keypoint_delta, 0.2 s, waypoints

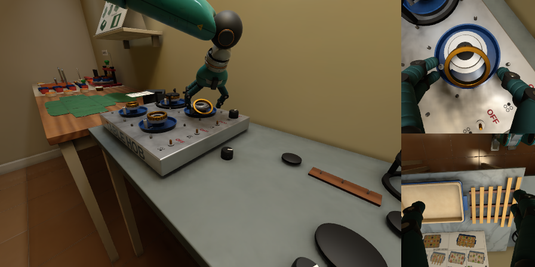R 399 -33 -308, 0 100 0, -71 0 71, 126, tips 0 -75 146, 12 74 147, -12 74 147. L 12 146 531, -19 84 50, 98 10 18, 86, tips 0 52 145, 12 -51 147, -12 -51 146. Base. Head 45 26. Camera 241, 0 44 90, 100 0 0

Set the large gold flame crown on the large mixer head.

R500500500 L499503503505501501497501499t500500500i500500500m500500500 B500500500 E499500
